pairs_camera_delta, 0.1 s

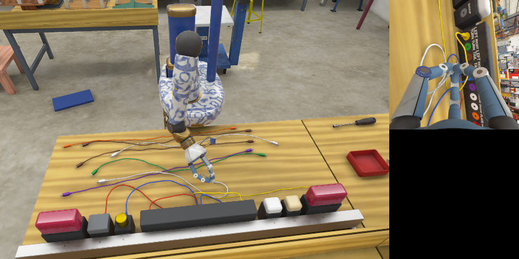R 64 192 1049, 56 83 -7, -44 22 -87, 6, tips 0 -13 146, 5 3 143, -11 8 146. Base. Camera 962, 2 -70 -72

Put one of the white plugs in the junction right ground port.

position x=-45 y=+12 z=-17 rotation rx=-0.7 ry=+7.1 rz=+6.3 grip=-6 thumb thumb_x=+0 thumb_y=+6 thumb_z=-3 index index_x=-1 index_y=-1 index_z=+0 middle middle_x=+6 middle_y=-7 middle_z=-4 | base forward=+0 left=+0 turn_left=+0.0
